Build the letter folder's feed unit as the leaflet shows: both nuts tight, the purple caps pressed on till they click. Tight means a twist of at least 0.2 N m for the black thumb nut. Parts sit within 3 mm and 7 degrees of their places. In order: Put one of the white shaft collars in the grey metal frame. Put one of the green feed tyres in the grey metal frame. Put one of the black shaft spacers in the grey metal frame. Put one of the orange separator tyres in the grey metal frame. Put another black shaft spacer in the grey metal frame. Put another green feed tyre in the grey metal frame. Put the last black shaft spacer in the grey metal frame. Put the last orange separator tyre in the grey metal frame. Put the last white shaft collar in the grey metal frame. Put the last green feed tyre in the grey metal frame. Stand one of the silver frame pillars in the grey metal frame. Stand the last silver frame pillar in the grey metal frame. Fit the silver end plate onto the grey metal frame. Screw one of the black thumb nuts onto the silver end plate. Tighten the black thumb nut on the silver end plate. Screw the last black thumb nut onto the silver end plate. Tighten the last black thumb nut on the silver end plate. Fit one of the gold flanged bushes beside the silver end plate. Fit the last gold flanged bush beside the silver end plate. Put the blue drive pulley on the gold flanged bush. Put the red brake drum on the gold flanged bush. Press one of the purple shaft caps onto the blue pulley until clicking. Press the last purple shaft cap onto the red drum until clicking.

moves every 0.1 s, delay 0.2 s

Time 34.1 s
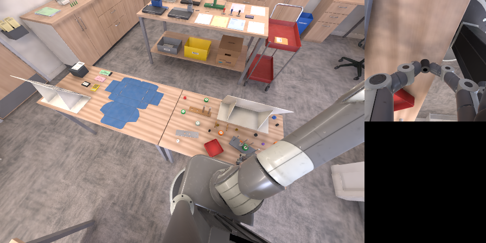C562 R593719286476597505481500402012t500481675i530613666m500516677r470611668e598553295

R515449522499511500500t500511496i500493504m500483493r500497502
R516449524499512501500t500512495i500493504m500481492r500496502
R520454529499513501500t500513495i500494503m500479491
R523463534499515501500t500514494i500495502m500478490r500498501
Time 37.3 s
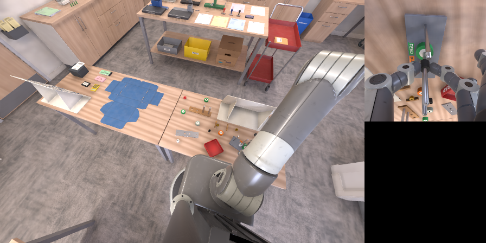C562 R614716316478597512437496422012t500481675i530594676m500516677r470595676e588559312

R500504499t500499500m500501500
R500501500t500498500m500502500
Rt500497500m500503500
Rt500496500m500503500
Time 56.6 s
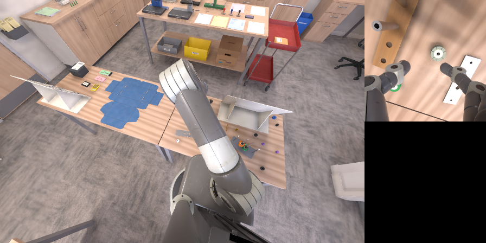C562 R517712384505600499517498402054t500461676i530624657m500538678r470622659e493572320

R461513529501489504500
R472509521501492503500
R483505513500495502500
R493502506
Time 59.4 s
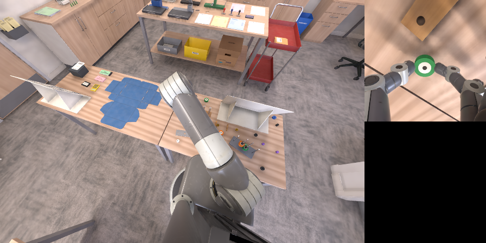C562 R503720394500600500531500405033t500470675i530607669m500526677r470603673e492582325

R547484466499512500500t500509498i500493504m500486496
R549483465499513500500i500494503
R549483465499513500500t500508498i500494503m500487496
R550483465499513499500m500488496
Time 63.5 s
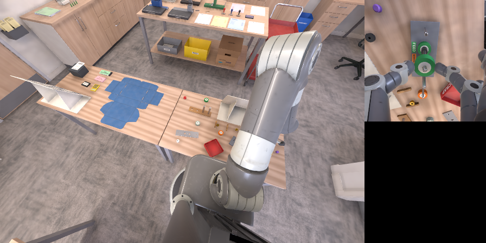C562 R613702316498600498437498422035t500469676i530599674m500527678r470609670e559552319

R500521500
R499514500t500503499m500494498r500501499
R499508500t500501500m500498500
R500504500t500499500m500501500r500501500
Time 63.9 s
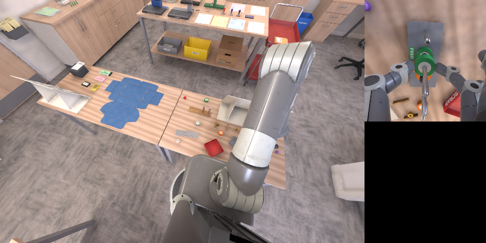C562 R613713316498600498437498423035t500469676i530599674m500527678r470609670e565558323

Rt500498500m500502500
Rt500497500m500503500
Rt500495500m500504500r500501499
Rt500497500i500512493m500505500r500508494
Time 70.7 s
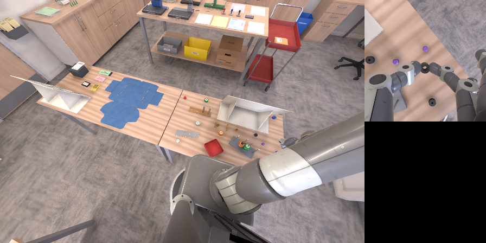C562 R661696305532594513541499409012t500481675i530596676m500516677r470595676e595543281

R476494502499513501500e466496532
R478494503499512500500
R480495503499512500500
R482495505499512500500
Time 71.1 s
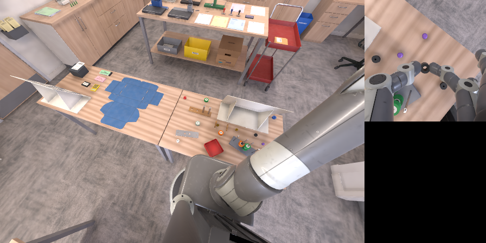C562 R650694304533594506520499402012t500481675i530596676m500516677r470595676e582540293

R482495506499512500500e462506533
R482495506499511500500e463506528
R482495504499511500500e463507525
R480494505499513500500e460509524
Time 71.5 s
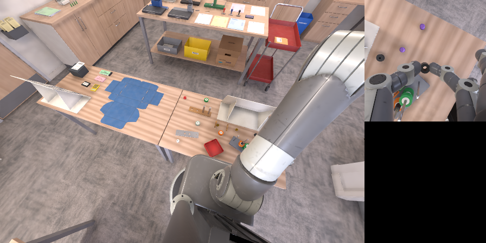C562 R641691306534594498499498400012t500481675i530596676m500516677r470595676e566542305

R478494507499514500500
R478493509499515500500e455513522
R478493509499515500500e458513517
R477494508500515500500e461512513
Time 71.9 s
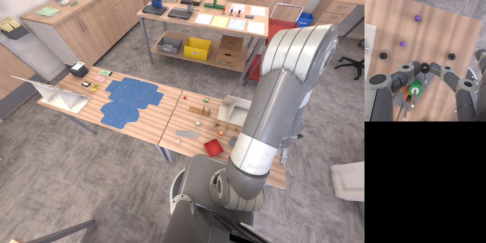C562 R633688308533594491481498402012t500481675i530596676m500516677r470595676e547545314

R472497512500519500500e456519516
R465502517499525500500e448530521
R466507517499524500500e455533520
R478513511499515501500
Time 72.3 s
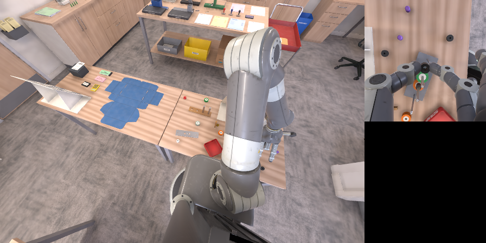C562 R621686313529594483454498411012t500481675i530596676m500516677r470595676e527554321

R491513504499507501500
R498508500
Rt500508497i500499500m500487495
Rt500504499i500498500m500492497r500499500
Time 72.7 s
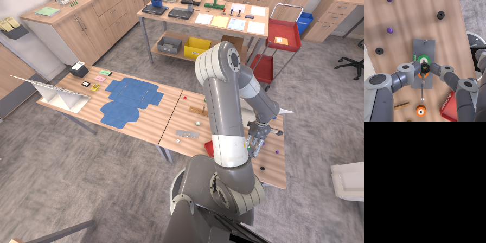C562 R612690317525594476437497422012t500481675i530596676m500516677r470595676e520561326

Rt500503499i500501499m500494498r500501499
R501501500i500503499r500503498
R501503500i500504498r500504498
R501504500501500500500i500503498r500504499
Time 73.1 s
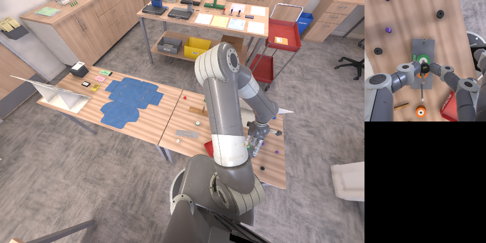C562 R612690317525594476437497422013t500480675i530596676m500516678r470596676e521561326

R501505500
R500505500
R500505500i500502500r500500499
R500504500
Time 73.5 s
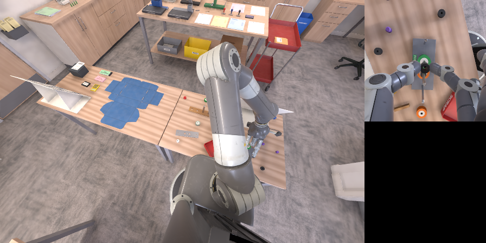C562 R613692317525594477437497422013t500480675i530598674m500516678r470600674e522562327

hold
hold
R500509500
R500519500
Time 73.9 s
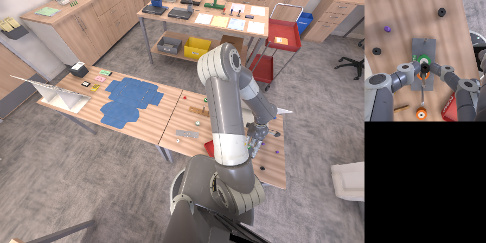C562 R613694317525594477437497422013t500480675i530600674m500516678r470599674e522562327

R500527500
R500531500t500505498i500499500m500492497r500499501
R500526500500500500500
R500518500t500504499i500499500m500494498
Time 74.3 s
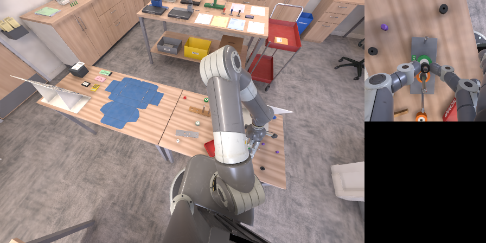C562 R613705317525594476437497422013t500481675i530600674m500516678r470600674e527569332

R500510500t500501500i500501500m500498500
R500504500t500499500m500501500r500501499
R500501500t500498500m500502500
Rt500496500m500503500
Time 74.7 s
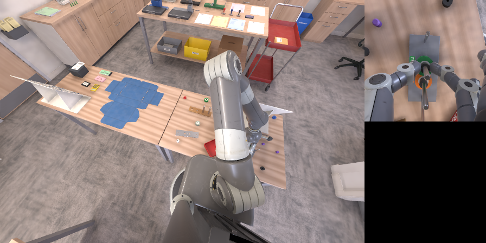C562 R613710317525594476437497422014t500480676i530600674m500517678r470599674e529572335

Rt500496500m500504500
Ri500506497m500504500r500506497
Rt500498500i500515491r500515491
R500498500i500518488m500502500r500518489
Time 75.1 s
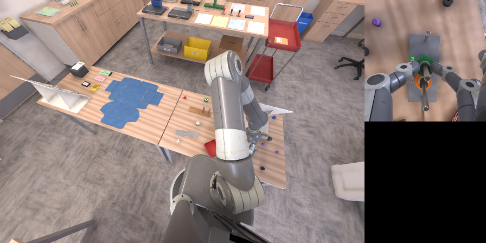C562 R613710317525594476437497422021t500477676i530600674m500521678r470600673e530572335

R500490500t500499500i500515489r500516489
R500479500t500499500r500510492
R500463500i500506495r500506495
R498451501500499500500t500496500i500504496m500504500
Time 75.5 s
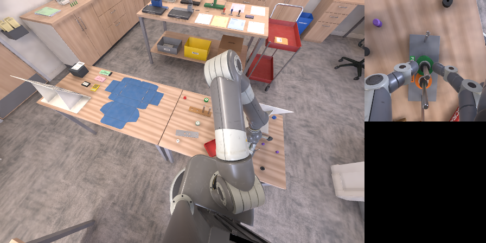C562 R613707317525594476437497422025t500475676i530620662m500523678r470620661e527569332

R486453509500490501500t500487500m500512500r500502498
R473465519501481501500t500486500i500502498m500513500e473465462
R464489527501474502500m500510500
R460512530501470503500
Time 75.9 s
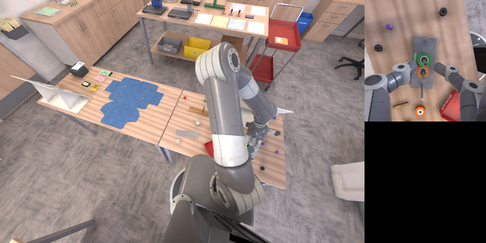C562 R607686321527595482450498414044t500466676i530621660m500533678r470624657e516555319

R460528531501470502500i500504496
R462535529501471502500i500504496
R465539525501474503500
R468540524502476504500i500505496
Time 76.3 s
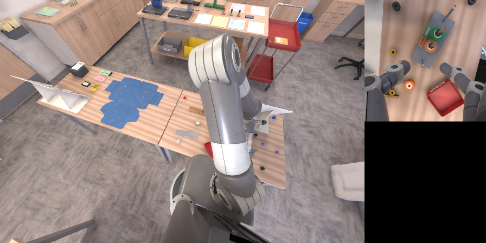C562 R592694333529596494487498401054t500460676i530622660m500537678r470624657e516551315

R471538523501478503500
R474533521501480503500i500502498
R478526515501484503500
R487517511501490502500
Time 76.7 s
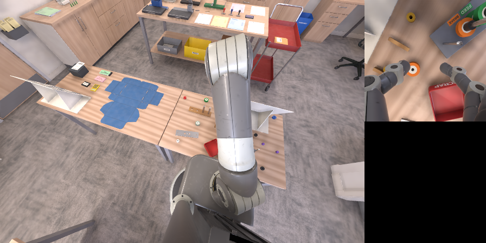C562 R578712344526597504523498403054t500460676i530625657m500538678r470624657e528555322

R494508505501495502500
hold
hold
R500500500
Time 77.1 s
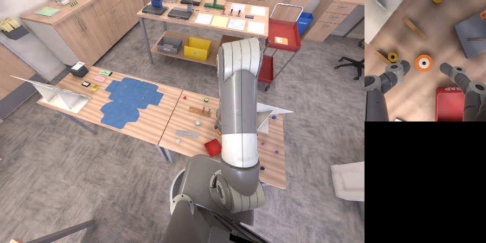C562 R573718347523597508536499407054t500460676i530625657m500538678r470624657e535556324

R500501500
R500509500
R500518500
R501519500
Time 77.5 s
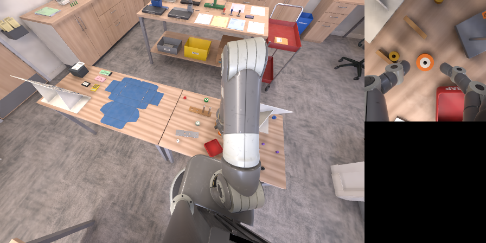C562 R573719348522597508536500407054t500460676i530625657m500538678r470624657e537557325

R500514500t500503500m500496500
R500509500t500510500m500495500
R500506500t500505500m500495500
Rt500505500m500495500
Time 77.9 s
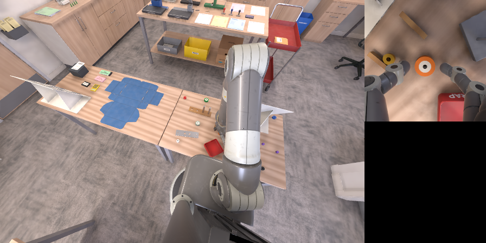C562 R573726348522597508536500407049t500463676i530625657m500535678r470624657e542562330

Rt500504500m500495500
Rt500509498i500498502m500487496r500498502
Rt500519494i500493506m500472490r500495504
Ri500493506m500475491r500493506
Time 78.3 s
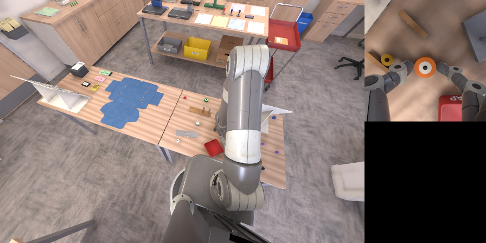C562 R573727348522597508536500407038t500468676i530625657m500530678r470624657e543563330

R500495500t500511497i500492506m500485496r500492506
R500489500t500506499i500492506m500492498r500492506
R500479500i500492506r500492506
R500470499t500505499i500492505m500492498r500492505
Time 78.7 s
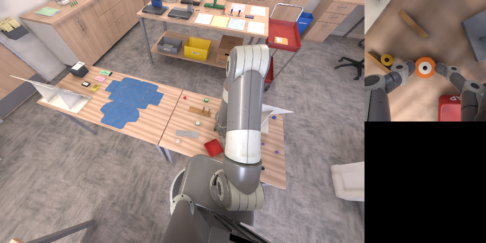C562 R573726348522597508536500407034t500470675i530616664m500527677r470616663e541561328

R500460500t500506499i500492505r500492505
R501454499500501499500t500507498i500492505m500490497r500492505
R510455492499510499500t500508498i500492505m500489497r500492505e458480470
R521459484499520500500t500509498i500494503m500487497r500492504e464487476
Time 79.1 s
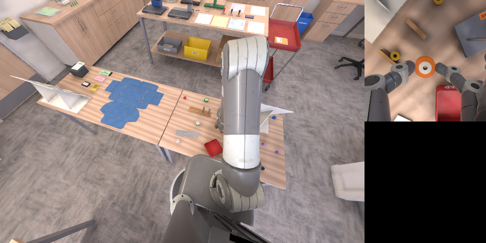C562 R573711348522597509536500407035t500470675i530606671m500528678r470607670e528550317

R531463478499528500500t500510498i500497501m500486496r500492504e470495484
R537467473499534499500i500498501e477501492
R541472470498537499500t500508498i500497501m500488497
R542478469498538499500t500506498m500490497r500498501
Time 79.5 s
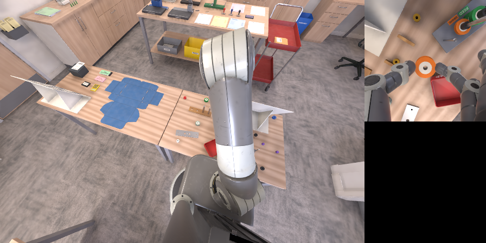C562 R583693340523597501503500400034t500471676i530599675m500528678r470597675e517545309

R541490471499536499500t500505499m500492498
R537503474499532499500t500504499m500494498r500501499
R526511482499523500500i500503499r500504498
R512514491499511500500t500503499i500505498m500494499r500506497
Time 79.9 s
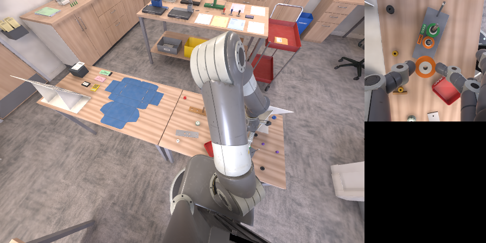C562 R602686325519597486445499416035t500470676i530596676m500528678r470595676e519552317

R504510496499503499500t500504499i500505497m500493498r500506497
Ri500502499r500503499
Rt500503499i500501499m500494498
R500500500500500500500i500503498m500496499r500503498
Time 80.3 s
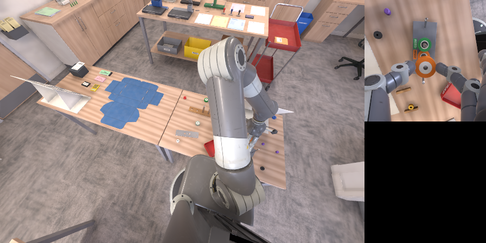C562 R605690323518597484437498422035t500470676i530601674m500528678r470600673e522556322

Ri500506497r500505497
R500502501i500507496r500506496
R501503501m500495499
R501504500i500501499m500494499
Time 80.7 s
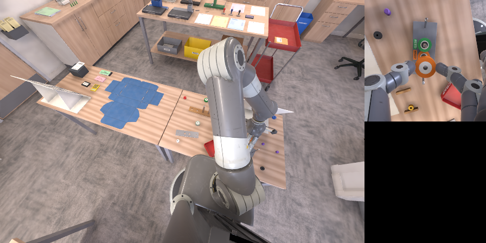C562 R605691323518597484437498422036t500470676i530606670m500529678r470606671e522556322

R500505500r500501500
R500505500
R500505500
R500503500i500501500m500495499
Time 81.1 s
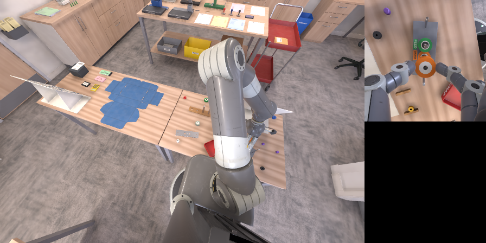C562 R605693323518597483437498422035t500470676i530607670m500529678r470608669e522558323

Ri500502499r500501499
hold
Ri500501499r500502499
R500501500
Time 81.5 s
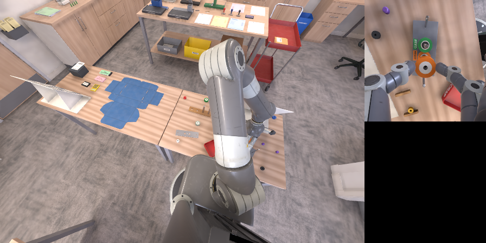C562 R605694323518597483437498422036t500470676i530609669m500529678r470608669e523558324

R500507500
R500515500
R500524500
R500530500
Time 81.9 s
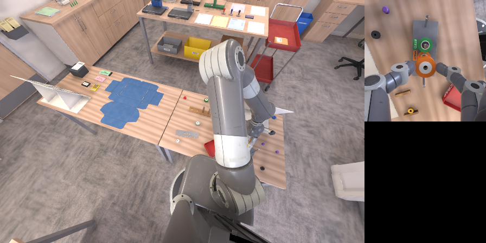C562 R605696323518597484437498422036t500470676i530609668m500529678r470610668e524560326

R500527500
R500519500t500502500m500496499
R499511500t500501500m500498500
R500505500t500499500m500501500
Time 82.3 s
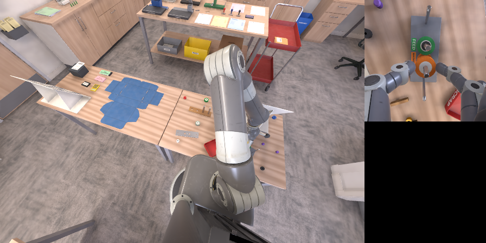C562 R605708323518597483437498422036t500470676i530610668m500529678r470610668e529567331

Rt500498500m500502500
R500500500t500497500m500503500
Rt500496500m500504500
Rt500496500i500506496m500504500r500506496
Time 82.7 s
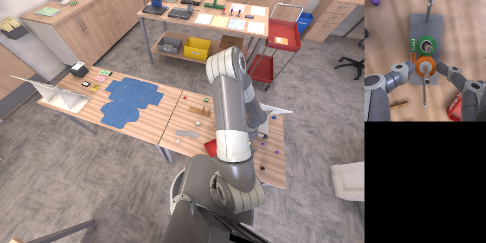C562 R605710323518597483437498422039t500468676i530610668m500531678r470610668e530567332

Ri500510493r500510493
R500499499t500498500i500511492r500511492
R500491499i500509493r500508493
R499480501t500503500i500506495m500496500r500505495
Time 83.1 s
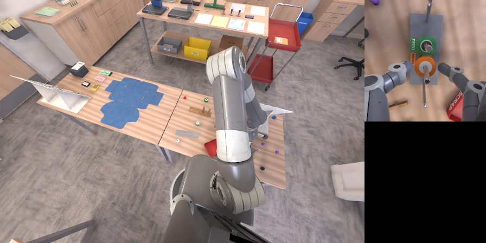C562 R605710323518597484437498422047t500464676i530618662m500535679r470619662e530567332

R485473508501495501500t500503499m500495499
R468471516501489502500t500511497i500497502m500483495r500502498e472472472
R454481521501485502500t500501500i500501499m500498500r500505495
R447495522501482503500t500510498i500498502m500486496r500503497
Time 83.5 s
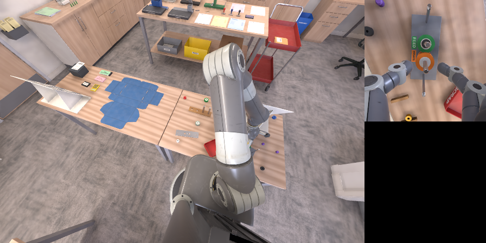C562 R598699327517598486444499417036t500468675i530623658m500528677r470619662e521558323

R443505522501481503500t500499501i500503498m500505502r500503497
R442509520502481503500r500503497
R440510516502481504500r500503497
R440510513501481504500
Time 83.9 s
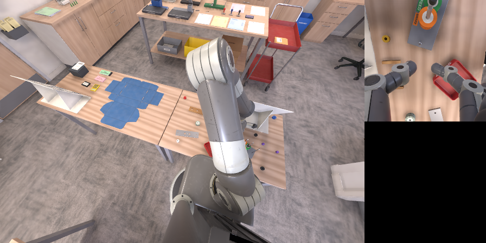C562 R577699335517598492466499406028t500472675i530624658m500523677r470617663e509553313

R440510510501482504500r500505496
R439511507500481504500
R439511503500481504500r500506495
R439510500500481505500r500505496
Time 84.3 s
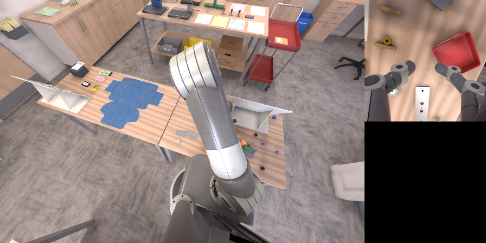C562 R550704340513599498494499400035t500470675i530625657m500528678r470617663e500551307

R439510496500481505500r500504496
R439510493500481504500
R439510490499481504500
R440510487499482504500e490501491
